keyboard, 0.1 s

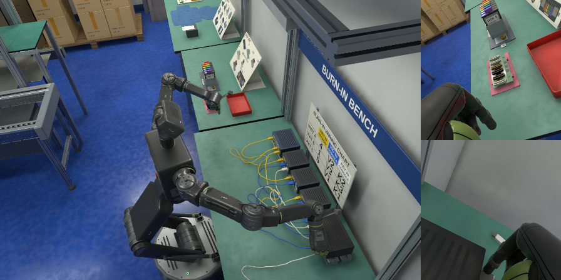R 385 1416 671, 9 99 -5, 5 -5 -100, 3, tips 12 33 124, 16 57 126, 7 45 63, -10 43 56, -22 42 51. L -61 1327 1597, 16 99 7, 37 0 -93, 9, tips 15 -30 124, 15 -64 125, 6 -43 74, -10 -41 66, -21 -39 60. Base. Camera 1498, -6 70 71, 100 8 0

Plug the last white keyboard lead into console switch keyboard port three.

R> x3 thumb 1 1 -1 index 0 -1 -1 L> x1
